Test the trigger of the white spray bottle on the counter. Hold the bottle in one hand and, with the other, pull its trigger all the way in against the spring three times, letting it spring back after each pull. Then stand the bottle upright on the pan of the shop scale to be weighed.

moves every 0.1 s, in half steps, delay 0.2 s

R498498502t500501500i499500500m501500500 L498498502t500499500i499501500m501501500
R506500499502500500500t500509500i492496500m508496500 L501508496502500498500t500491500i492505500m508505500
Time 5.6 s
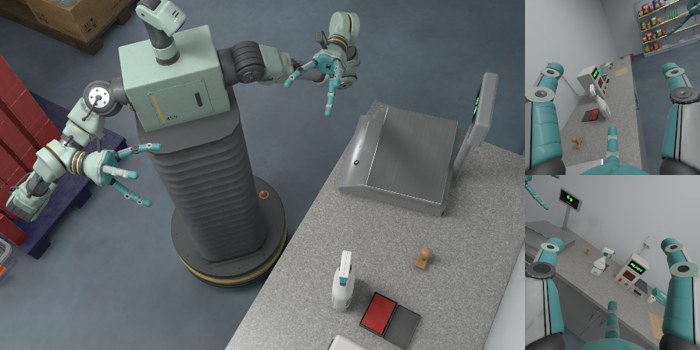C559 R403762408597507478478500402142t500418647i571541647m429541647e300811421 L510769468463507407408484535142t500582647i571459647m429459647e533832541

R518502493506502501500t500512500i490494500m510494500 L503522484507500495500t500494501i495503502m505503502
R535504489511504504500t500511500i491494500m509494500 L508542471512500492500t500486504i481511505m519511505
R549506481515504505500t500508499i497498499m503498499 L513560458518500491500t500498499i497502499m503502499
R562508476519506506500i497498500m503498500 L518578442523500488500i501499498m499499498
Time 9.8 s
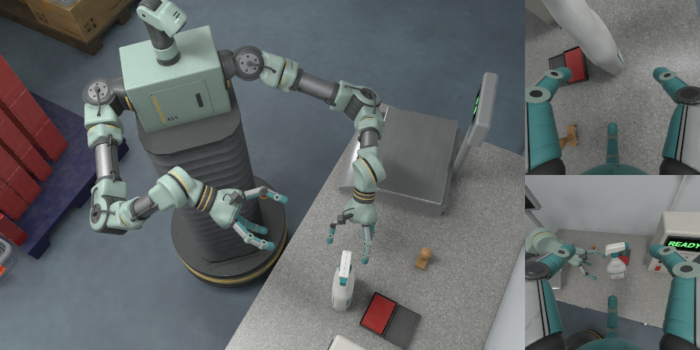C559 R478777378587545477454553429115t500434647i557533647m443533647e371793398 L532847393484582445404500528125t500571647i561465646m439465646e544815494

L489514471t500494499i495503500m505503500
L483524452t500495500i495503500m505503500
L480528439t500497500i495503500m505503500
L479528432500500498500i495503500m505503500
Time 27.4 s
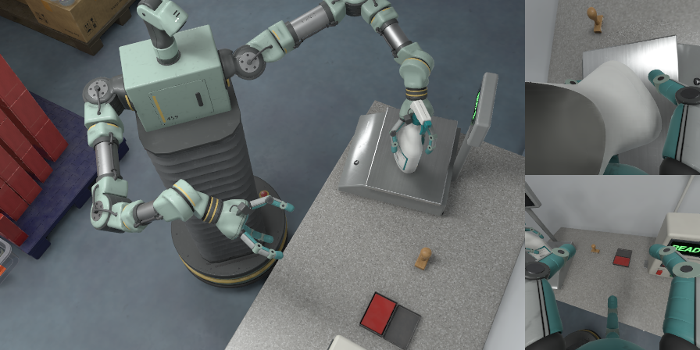C559 R481780373587545482458553426115t500434647i557533647m443533647e372791398 L583829462504582443400500493095t500568647i541472646m458473646e541762552

Lt500496500
Lt500493500m499500500
Lt500493500
hold
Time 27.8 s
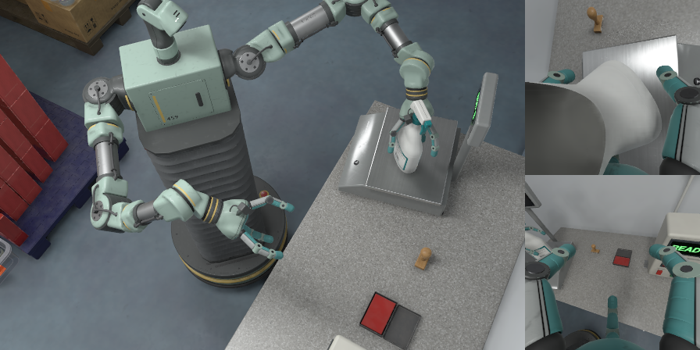C559 R481780373587545482458553426115t500434647i557533647m443533647e372791398 L583829462504582443400500493122t500575647i557466646m442466647e541762552

hold
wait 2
L496498507
L494496517
L494494531
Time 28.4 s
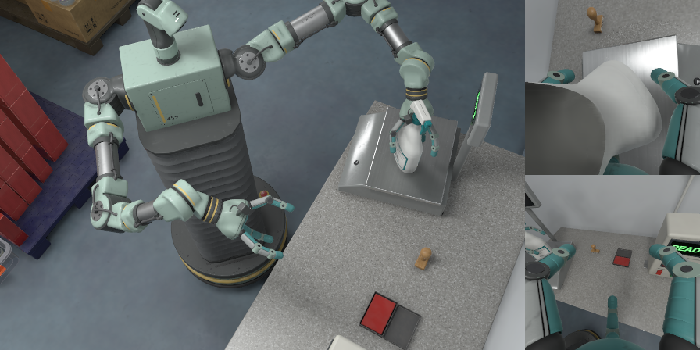C559 R481780373587545482458553426115t500434647i557533647m443533647e372791398 L583829462504582443400500493118t500568647i557466646m442466647e541762552

L491492543
L490490559
L488488571
L488484581
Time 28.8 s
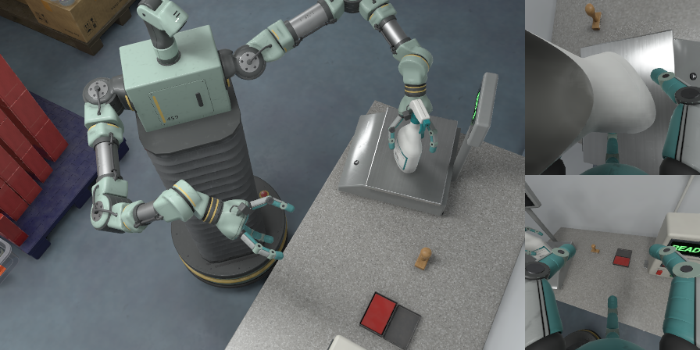C559 R482780373587545482458553427115t500434647i557533647m443533647e372791398 L582829466504582443400500493118t500568647i557466646m442466647e540761554

L486476591
L484462597
L484448601
L483440594
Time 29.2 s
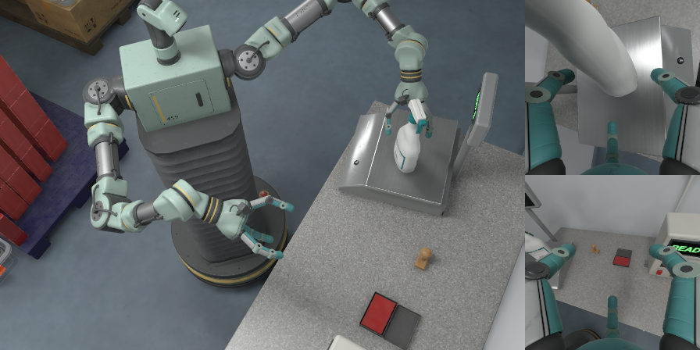C559 R481780373587545482458553426115t500434647i557533647m443533647e372791398 L581827479504582443400500493118t500568647i557466646m442466647e534757562

L485440585
L487450565
L492468539
hold
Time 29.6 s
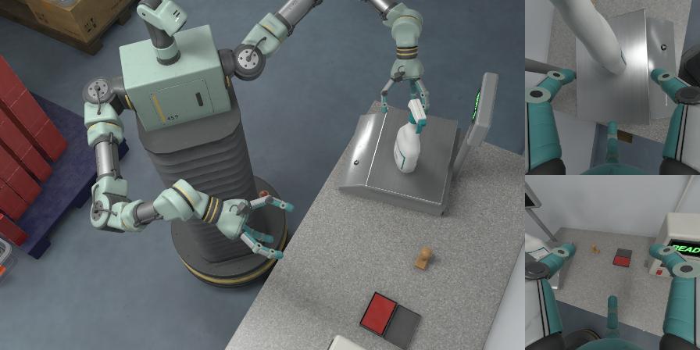C559 R481780373587545482458553426115t500434647i557533647m443533647e372791398 L579818493504582443400500493118t500568647i558466646m442466647e525753572

hold
hold
hold
hold
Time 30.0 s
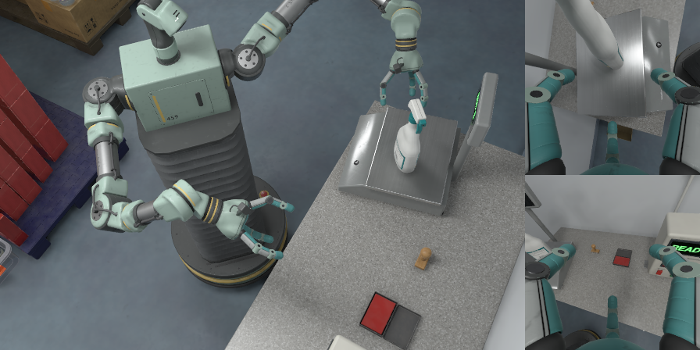C559 R482780373587545482458553427115t500434647i557533647m443533647e372791398 L578816496504582443400500493118t500568647i557466646m442466647e522752574

hold
hold
hold
hold
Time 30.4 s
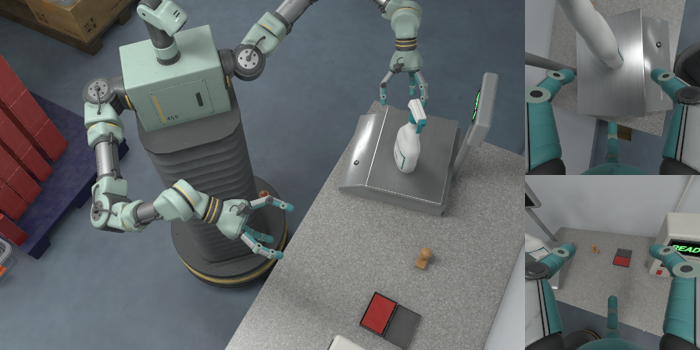C559 R481780373587545482458553426115t500434647i557533647m443533647e372791398 L578816496504582443400500493118t500568647i557466646m442466647e522752574

hold
hold
hold
hold
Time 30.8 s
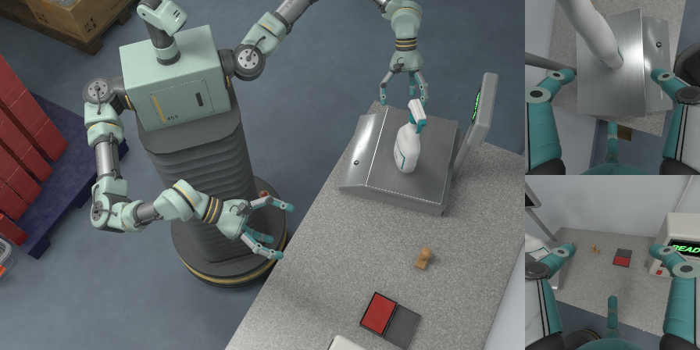C559 R481780373587545482458553427115t500434647i557533647m443533647e372791398 L578816496504582443400500493118t500568647i557466646m442466647e522752574

hold
hold
hold
hold
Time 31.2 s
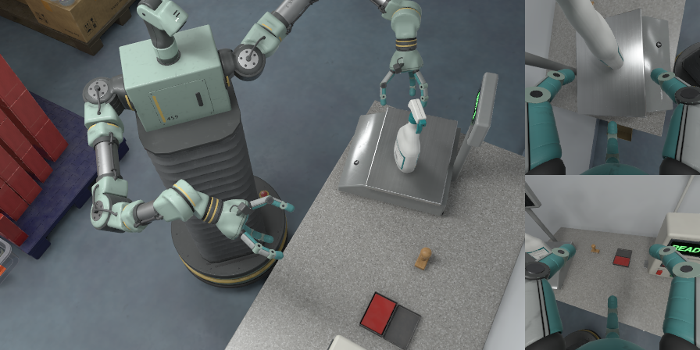C559 R481780373587545482458553427115t500434647i557533647m443533647e372791398 L578816496504582443400500493118t500568647i557466646m442466647e522752574

done
